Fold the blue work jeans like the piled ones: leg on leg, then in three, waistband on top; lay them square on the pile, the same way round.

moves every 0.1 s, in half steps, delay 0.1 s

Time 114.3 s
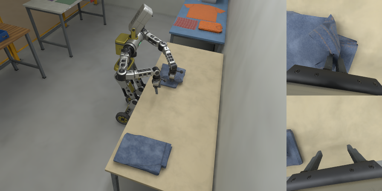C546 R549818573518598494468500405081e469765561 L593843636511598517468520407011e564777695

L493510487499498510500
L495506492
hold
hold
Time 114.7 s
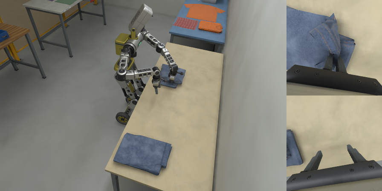C546 R549818573518598494468500405081e469765561 L591845634506598516468517407011e558778689

hold
hold
L497502490494500502519
L492502481490500505540
L492502475486500505523
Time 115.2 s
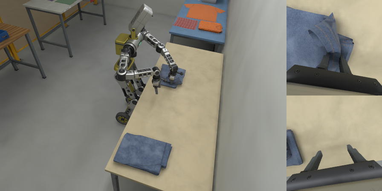C546 R549818573518598494468500405081e469765561 L591845633505599515468516406029e558778689

L492502473482500505523
L492500473482500505500
L490498471482500505520
L487496465482500505500
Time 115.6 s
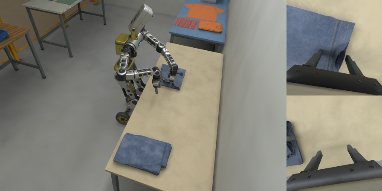C546 R549818573518598494468500405081e469765561 L589845626501600502468502405089e559779690

L489496465482500505506
L489496465483500507500
L489496467483500507500
L489496469482500505500
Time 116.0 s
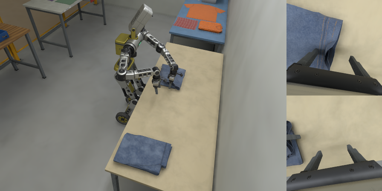C546 R549818573518598494468500405081e469765561 L586845619495599489468488406100e558779690

L492496473482500503500
L492498475484500505500
L492498473484500505500
L490498471484500505500
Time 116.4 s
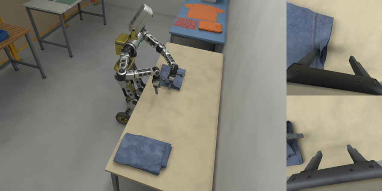C546 R549818573518598494468500405081e469765561 L584844613492597477469476408100e559780691

L490496475484500505500
L492496477484500505500
L494496480486500503500
L497498486492500503500
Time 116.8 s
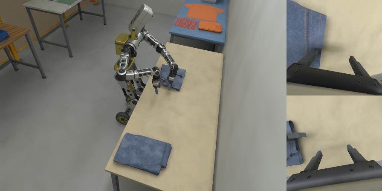C546 R549818573518598494468500405081e469765561 L582843608488594467470465411100e559782691

hold
hold
hold
hold
R498502500500500500492 L500482504504500498488
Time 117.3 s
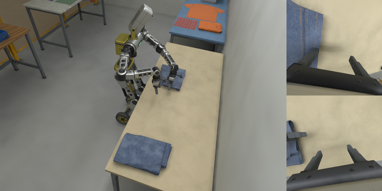C546 R549818573518598494468500405081e469765561 L582843607488593465470463412100e559782691

R496504502500500502477 L501464508508500497467
R495506508500500504500 L505450518510502495500
R495508516502504504488 L508450527514506495485
R496510526502510504500 L511458541515512493500
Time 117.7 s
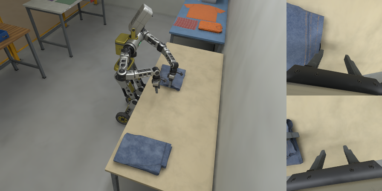C546 R549819574517598494467500405046e469765561 L583835610490595470468469410054e561778692

R497510536502514504487 L512470551515518493485
R502510552504516506500 L520478567515522493500
R507510564504516506487 L521482579515522493486
R510512573504516504500 L523486586513522493500
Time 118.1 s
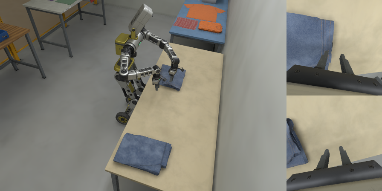C546 R549821583513599495457501409020e473766561 L586828622493598483455481413024e567773698

R511512579504516504489 L523488588513522493486e536496567
R513512581502516504500 L524490590515522493500e529498564
R515514581502516504493 L523494588515522493492
R512516577504518504500 L521498583513522493500
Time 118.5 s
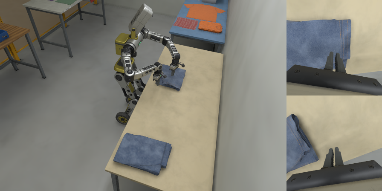C546 R551823600510599496447501415000e484767562 L591826641497600494440493420000e575772713

R512516575504518504500 L518500577510522495500
R515518579502516504500 L520504575506522498500
R519520585502516504500e579512534 L520510577502520500500
R521522589502518504500e579512538 L520518577500520500500
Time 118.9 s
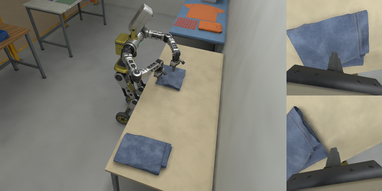C546 R554827617506600497437501423000e499770566 L596826658500600500428500431000e579771726

R520522591504518504500e578516546 L518524577500520500500
R517526585502518504500 L516528571502520500500
R516528575502516504500 L515530561502520500500
R513534557502516504500 L512536547500520502500
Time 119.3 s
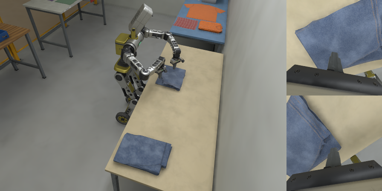C546 R558833636503600498427500432000e515774576 L600831674500600500418500443000e581773742

R509538539502516504500 L509540533500518502500
R504550522502512502500 L503548518500512500500
R501558508502506500500 L502554506500506500500
R500556502502502500500 L500554500
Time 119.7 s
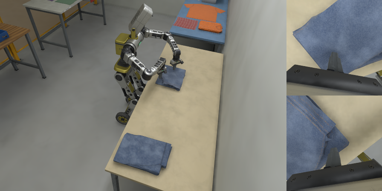C546 R560842643500600499420500440000e522780582 L601841680500600500412500452000e580777748

R500544498 L500544498
R500524498 L500524500500500498500
R500508500
R500502500 L500500500
